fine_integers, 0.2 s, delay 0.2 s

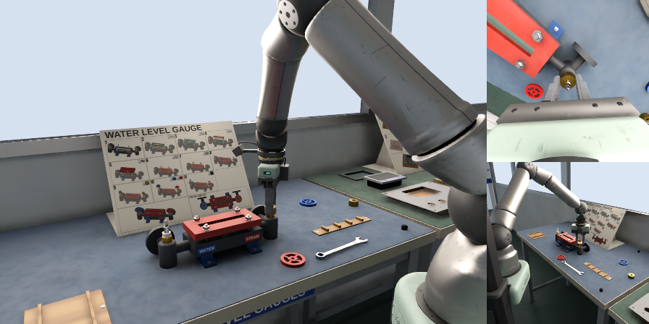R 356 -377 933, 0 0 -100, -11 -99 0, 29. Camera 321 473 1262, 12 -96 -24, -99 -12 0
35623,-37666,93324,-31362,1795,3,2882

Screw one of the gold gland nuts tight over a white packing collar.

35629,-37661,93224,-30929,5530,11,4382
